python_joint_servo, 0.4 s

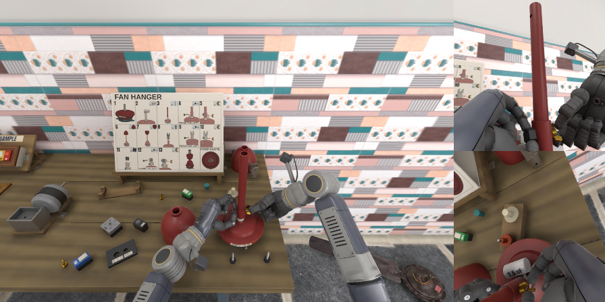R joints 27 37 -36 85 55 -90 74, 525 -63 851, -21 89 -41, 64 -19 -74, 4, tips 17 33 106, 19 58 108, 7 45 63, -10 43 56, -22 42 51. L joints 33 6 -49 85 118 -27 -79, 533 -29 850, 45 -81 -38, -65 0 -76, 5, tips 18 -32 107, 18 -59 108, 6 -45 63, -10 -43 56, -22 -41 51. Torso joints 501. Base. Head 0 36. Camera 121 0 1378, 81 0 -59, 0 -100 0
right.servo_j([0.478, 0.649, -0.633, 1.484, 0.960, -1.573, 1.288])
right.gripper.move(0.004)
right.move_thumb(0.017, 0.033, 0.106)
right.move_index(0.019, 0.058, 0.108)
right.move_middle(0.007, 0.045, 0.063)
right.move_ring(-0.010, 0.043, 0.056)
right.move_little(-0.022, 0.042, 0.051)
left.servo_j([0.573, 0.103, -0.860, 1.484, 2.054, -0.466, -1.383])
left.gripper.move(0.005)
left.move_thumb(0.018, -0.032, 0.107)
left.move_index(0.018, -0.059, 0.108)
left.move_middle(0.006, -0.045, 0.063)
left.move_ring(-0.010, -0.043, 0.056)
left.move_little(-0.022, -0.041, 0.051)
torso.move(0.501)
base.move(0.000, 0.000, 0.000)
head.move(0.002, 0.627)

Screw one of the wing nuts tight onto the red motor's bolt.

right.servo_j([0.610, 0.441, -0.667, 1.659, 0.876, -1.285, 0.764])
right.gripper.move(0.007)
right.move_thumb(0.017, 0.032, 0.106)
right.move_index(0.018, 0.062, 0.108)
right.move_middle(0.007, 0.045, 0.070)
right.move_ring(-0.010, 0.041, 0.063)
right.move_little(-0.021, 0.039, 0.057)
left.servo_j([0.582, 0.132, -0.877, 1.614, 1.239, -0.443, -0.369])
left.gripper.move(0.000)
left.move_thumb(0.018, -0.047, 0.100)
left.move_index(0.022, -0.043, 0.097)
left.move_ring(-0.010, -0.043, 0.055)
left.move_little(-0.021, -0.041, 0.051)
